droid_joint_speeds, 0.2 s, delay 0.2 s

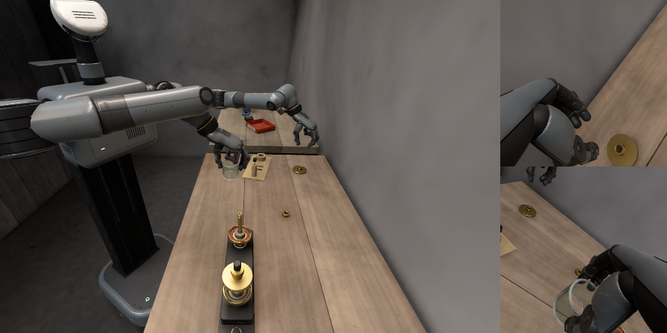R joints 98 40 -77 96 -105 62 -128, 504 124 183, 1 1 -100, 85 53 1, 49, tips 17 12 124, 26 77 125, 6 77 125, -14 43 56. L joints 20 75 -10 96 60 -66 28, 611 507 140, 2 1 -100, -98 -20 -2, 31, tips 17 -23 123, 26 -70 125, 6 -71 124, -13 -40 66. Torso joints 635. Base. Camera 890 -379 564, -45 72 -52, 84 54 2

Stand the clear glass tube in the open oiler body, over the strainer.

[-0.07, 0.30, 0.07, -0.26, 0.18, 0.02, -0.35, 0.65, 0.000, 0.000, 0.000, 0.000, 0.000, 0.000, 0.000, 0.000, 0.000, 0.000, 0.000, 0.000, 0.00, 0.00, 0.00, 0.00, 0.00, 0.00, 0.00, 0.67, 0.000, 0.000, 0.000, 0.000, 0.000, 0.000, 0.000, 0.000, 0.000, 0.000, 0.000, 0.000, 0.000, 0.000, 0.000, 0.00]
